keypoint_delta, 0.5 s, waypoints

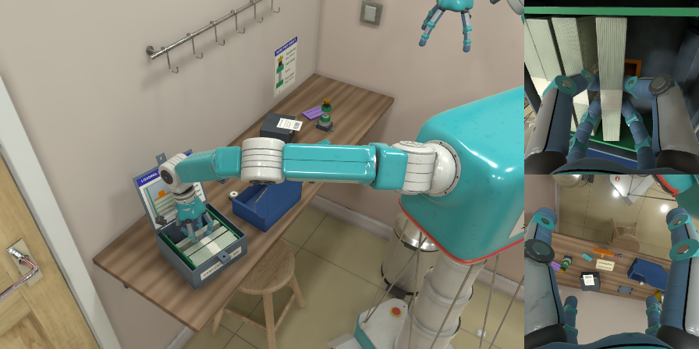R 463 475 1066, 0 100 0, -90 0 -44, 126, tips 0 -73 123, 72 0 123, 0 72 123, -72 0 123. L -182 942 810, 18 97 -18, -98 19 2, 26, tips 0 19 122, 20 0 122, 0 -20 123, -20 0 123. Base. Camera 1011, 0 66 75, 100 0 0

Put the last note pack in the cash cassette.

R500500501500501499500501500 L501500500512498498489503498t500501500i501500500m500499500r499500500 B500500499
